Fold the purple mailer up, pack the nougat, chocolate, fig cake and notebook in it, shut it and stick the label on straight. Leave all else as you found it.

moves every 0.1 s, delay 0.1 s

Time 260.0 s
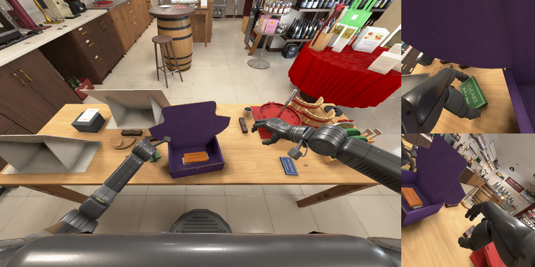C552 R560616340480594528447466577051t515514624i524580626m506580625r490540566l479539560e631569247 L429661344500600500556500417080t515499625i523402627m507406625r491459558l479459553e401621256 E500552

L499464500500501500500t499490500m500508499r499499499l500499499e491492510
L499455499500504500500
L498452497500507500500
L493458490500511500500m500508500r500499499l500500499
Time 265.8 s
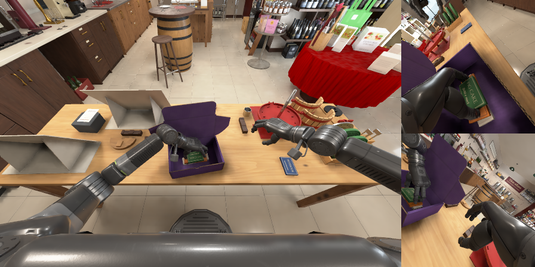C552 R560616340480594528447466577051t515514624i524580626m506580625r490540566l479539560e631569247 L488656337501600501402501482081t515500624i523402627m507406625r490457556l478458551e408613282 E500552

hold
hold
L498499500
Lt499490500i501502500m500509500
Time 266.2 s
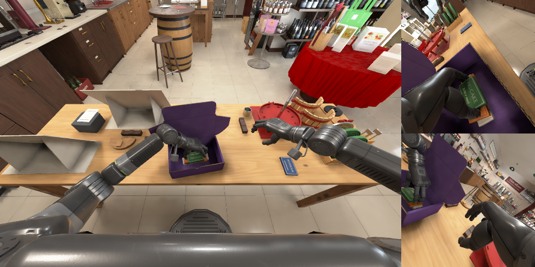C552 R560616340480594528447466577051t515514624i524580626m506580625r490540566l479539560e630569247 L488655337500600500402500482081t516499625i523401627m506405625r490457556l478458551e408613282 E500552

Lt499494500i500501500m500505500
Lt500499500i500499500m500501500
Lt500501500m500499500
Lt500501500i500498499m500499500
Lt500502500i500499500m500498500
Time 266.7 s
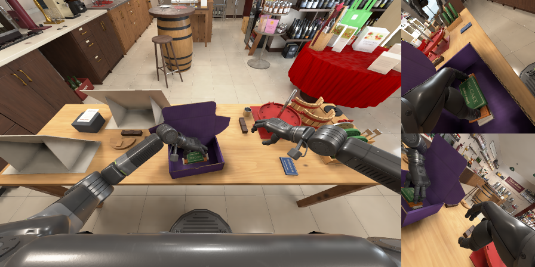C552 R560616340480594528447466577051t515514624i524580626m506580625r490540566l479539560e631569247 L488655337500600500402500482084t516501624i523401626m507403625r490457556l478458551e408613282 E500552

Lt500502501m500498500
Lt500510499i500498500m500491500r500501502l500501502
Li500497499m500492500r500502504l500501503
Li500496499r500502507l501503504
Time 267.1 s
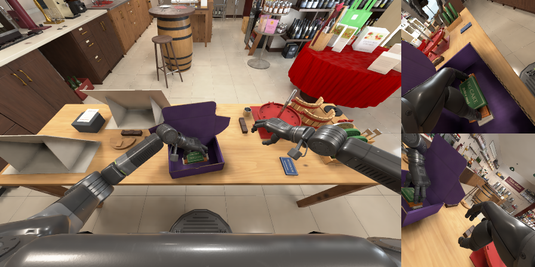C552 R560616340480594528447466577051t515514624i524580626m506580625r490540566l479539560e630569247 L488655337500600500402500482096t516510624i523399626m507396625r490458558l478459552e408613282 E500552

Li501496499l501501505
Li501497499
Lr500500502l500500503
Lr500500502
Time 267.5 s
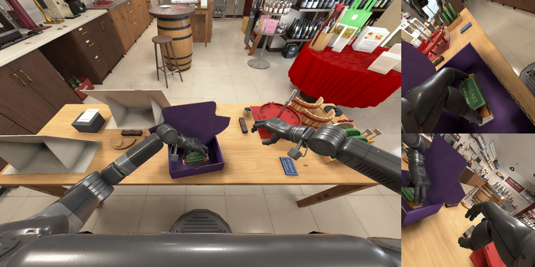C552 R560616340480594528447466577051t515514624i524580626m506580625r490540566l479539560e630569247 L488655337500600500402500482096t516512623i524395625m507394625r490459565l478461558e408613282 E500552

Ll500500502
Lr500501501
hold
L499496499
L499489499
L499479500
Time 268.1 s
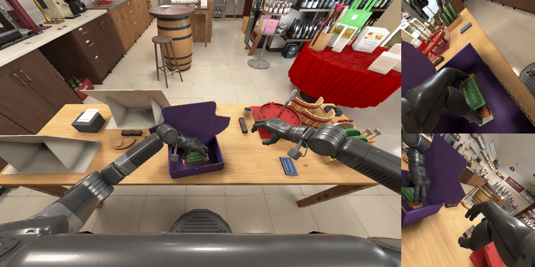C552 R560616340480594528447466577051t515514624i524580626m506580625r490540566l479539560e630569247 L488654337500600500402500482096t516512623i524395625m507394625r490460566l478461559e408612282 E500552

L499465501
L499457500
L499460500
L499472499499500500500
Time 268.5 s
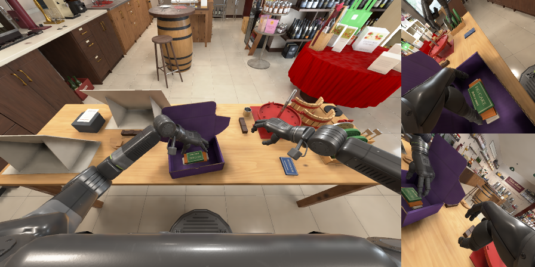C552 R560616340480594528447465577051t515514624i524580626m506580625r490540566l479539560e630569247 L488639337500600501402500482096t516512623i524395625m507394625r490460566l478461559e406608287 E500552

L499485499
hold
L499499500
hold
Rt500499500i500502500m500501500 L498499500
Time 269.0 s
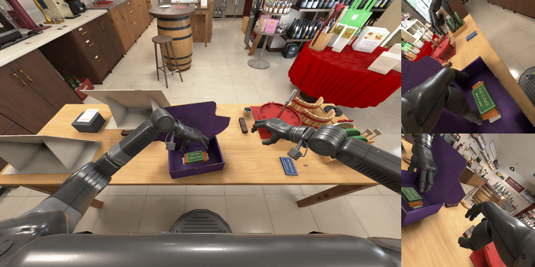C552 R560616340480594528447466577051t515514624i524580626m506580625r490540566l479539560e631569247 L488636337500600500402500482096t516512623i524395625m507394625r490460566l478461559e406607288 E500552

R504501498500497499500t500493500i500507500m500507500 L493499498501498499500
R510504497499494498500t500487500i500512500m500512500 L485498497501494498500
R519508495498490496500t500489500 L474496494502490496500
R525511493497487495500 L464495492504487495500
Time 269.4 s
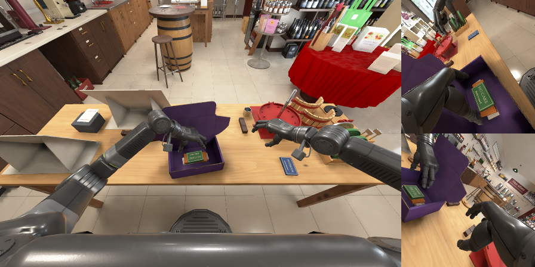C552 R564618339480595525440468573073t515503625i524591626m506591626r490540566l479539560e631565246 L483635336503600501403503475096t516512623i524395625m507394625r490460566l478461559e401607283 E500552

R531512492497484494500 L457495491505484494500
R533513491497482493500 L454495490504482493500
R534514492497480493500 L453495490504482492500
R535515492496480493500 L452495490505482493500
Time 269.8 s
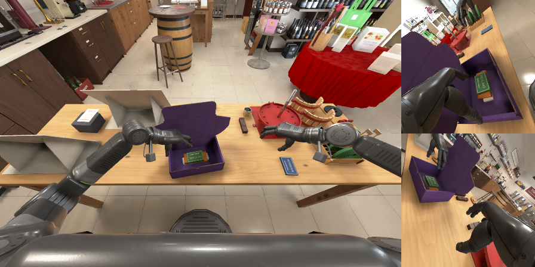C552 R578624335484597517422477558076t515501624i524592626m506592625r490540566l479539560e632563246 L466633333511599509413514453096t516512623i524395625m507394625r490460566l478460559e385605266 E500552

R535515491496480494500 L452495490505481493500
R536515491496480493500 L451495490504481493500
R535516491496480493500 L452495490504481493500e471472449
R536516492496480492500 L452495490505481493500e477470451
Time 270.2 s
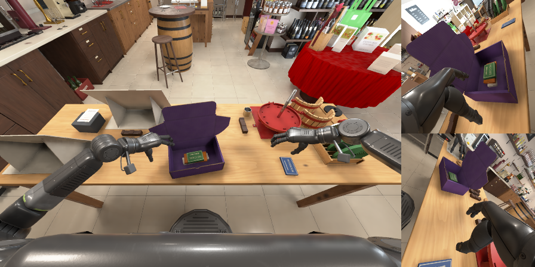C552 R591629332488599509409486538076t515501624i524592626m506592625r490540566l479539560e631567247 L449631330516597518427524436096t516512623i524395625m507394625r490460566l478461559e374599250 E500552

R535516491496481492500 L458496491504484494500e483473457
R535515492496481492500 L467498493503488495500e489478468
R530513493497484494500 L480499496502492497500e495487480
R522510496498488495500 L490500498e499495491
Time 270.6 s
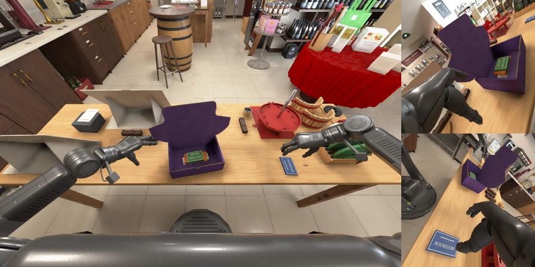C552 R606636328497600502401497511076t515501624i524592626m506592625r490540566l479539560e628575254 L433629327520594528445534424096t516512623i524395625m507394625r490460566l478461559e366587232 E500552

R513506498498493497500 Le500499498
hold
hold
R499499500500500499500
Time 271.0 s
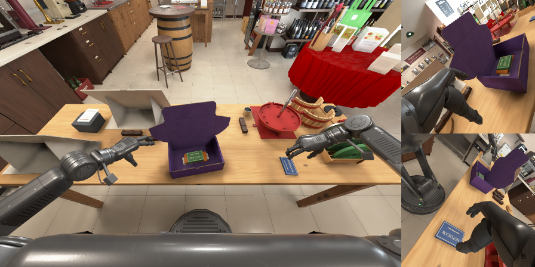C552 R610638327499600500400499505076t515501624i524592626m506592625r490540566l479539560e627576256 L433629327520594528446534423096t516512623i524395625m507394625r490460566l478461559e366586231 E500552

hold
hold
L500500501
hold
R499499501
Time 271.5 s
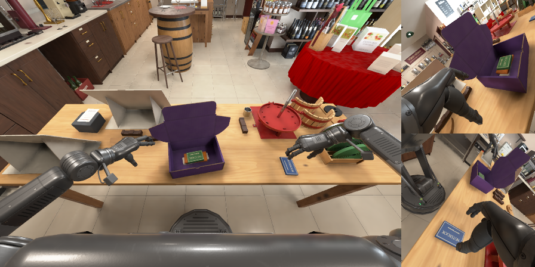C552 R610638327500600500400500505076t515501624i524592626m506592625r490540566l479539560e628576256 L433629327520594528446534423096t516512623i524395625m507394625r490460566l478461559e366586231 E500552

hold
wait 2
R500506501
R501514501
R502526501
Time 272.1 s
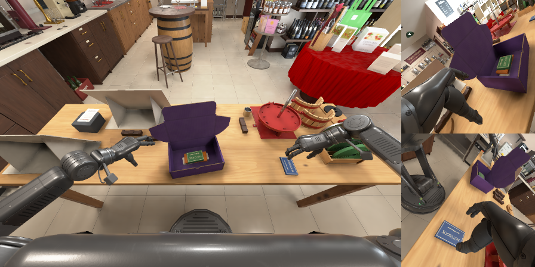C552 R610640327500600500400500505076t515501624i524592626m506592625r490540566l479539560e627576256 L433629327519594528446534423096t516512623i524395625m507394625r490460566l478461559e366586231 E500552

R503534501
R503537501
R503534501
R501528501
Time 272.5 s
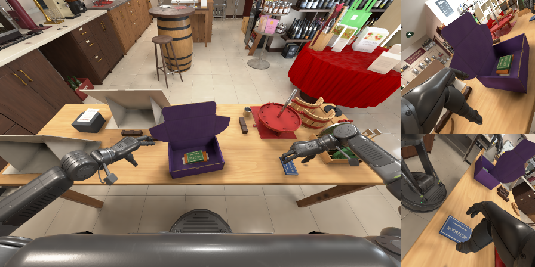C552 R611654328500600500400500505076t515501624i524592626m506592625r490540566l479539560e623584259 L433629327519594528446534423096t516512623i524395625m507394625r490460566l478461559e366586231 E500552

R500522500
R499517500
R500511500
R500506500
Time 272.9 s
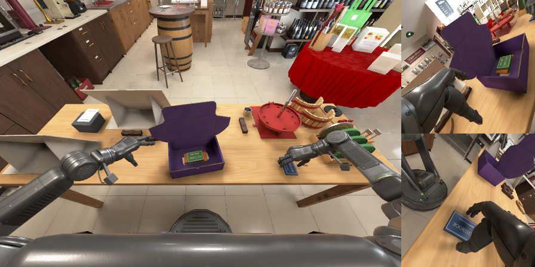C552 R611662328500600500400500505076t515501624i524592626m506592625r490540566l479539560e621588261 L433629327519594528446534423096t516512623i524395625m507394625r490460566l478461559e366586231 E500552

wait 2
Rt500503500i500498500m500497500
Rt500505500i500496500m500495500
Rt500505500i500496500
Rt500505500i500496500m500495500
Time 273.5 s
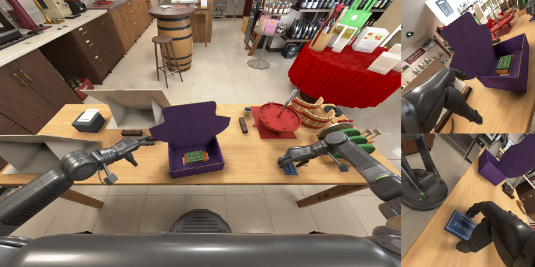C552 R612663328500600500400500505070t515504624i524589626m506589625r490540566l479539560e621588261 L433629327520594528446534423096t516512623i524395625m507394625r490460566l478461559e366586231 E500552

Rt500505500i500496500m500495500
Rt500504500i500496500m500495500
Rt500504500i500496500m500495500
Rt500504500i500496500m500495500
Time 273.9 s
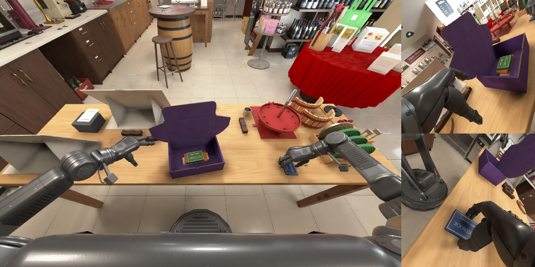C552 R612663328500600500400500505061t515509624i524585626m506585625r490540566l479539560e621588261 L433629327520594528446534423096t516512623i524395625m507394625r490460566l478461559e366586231 E500552

Rt500499500i500495500m500495500
Rt500501500i500499500m500499500
Rt500507500i500499500m500499500r500500499l500501499
Rt500513499i500498499m500497499r500500497l500500497
R499500501t500513499i500496500m500496499l501500497
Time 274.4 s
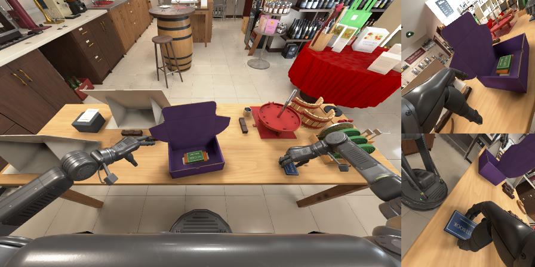C552 R612663328500600500400500505057t515510625i524582626m506582625r490540565l479539559e621588261 L433629327520594528446534423096t516512623i524395625m507394625r490460566l478460559e366586231 E500552

Rt500512499i500494500m500494499r500500497l501500497
Ri499493500m500493499r500500497l501501497
Rt501512499r500500497
Rr500500497l500500498
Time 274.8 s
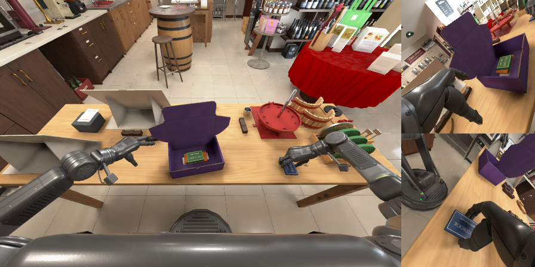C552 R611663328500600500400500505055t515512624i524582626m506582625r490540561l479540555e621588261 L433629327519594528446534423096t516512623i524395625m507394625r490460566l478461559e366586231 E500552

Rr500501497l500500498
R500496500
R500491500
R500480500r499501498l500501498
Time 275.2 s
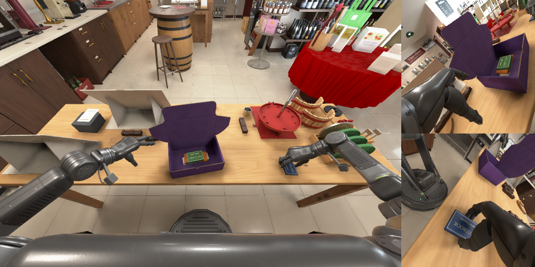C552 R611662328500600500400500505055t515512624i523582626m506582625r490541558l479540553e621588261 L433629327519594528446534423096t516512623i524395625m507394625r490460566l478461559e366586231 E500552

R499469500
R498459500e512478492
R496452501r500502499l500501499e513474494
R487456502500499500500e510479494
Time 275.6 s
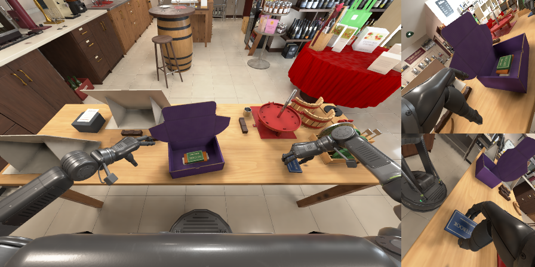C552 R611649328500600500400500505055t515512624i523582626m506582625r490542556l478541551e626580258 L433630327519594528446534423096t516512623i524395625m507394625r490460566l478461559e366586231 E500552

R472468502500498500500
R457482503500497501500
R447491505500497501500
R441497505500497500500
